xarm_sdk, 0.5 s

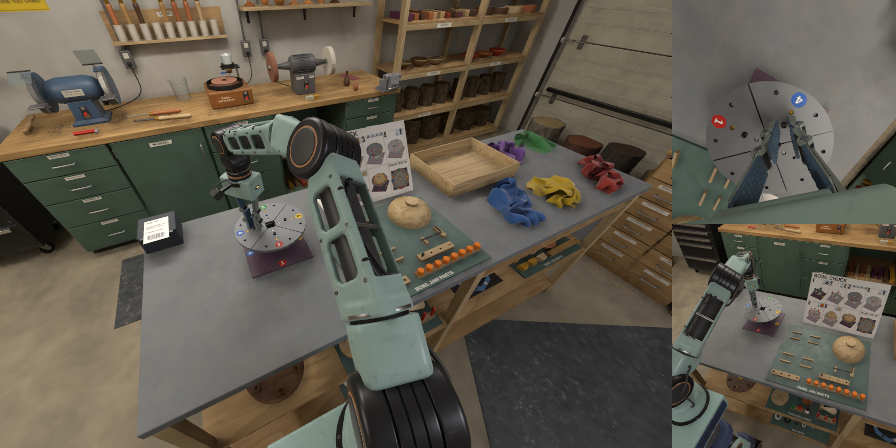R 673 66 134, 0 0 -100, 72 70 0, 18. Base. Camera -5 99 716, 66 -31 -68, -43 -90 0
arm.set_servo_cartesian([672.5, 65.6, 134.0, 179.9, 0.3, 134.3])
arm.set_gripper_position(109)
base.move(0.0, 0.0, 0.0)

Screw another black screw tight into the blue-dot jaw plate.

arm.set_servo_cartesian([671.9, 65.8, 133.1, 179.9, 0.3, 147.2])
arm.set_gripper_position(6)
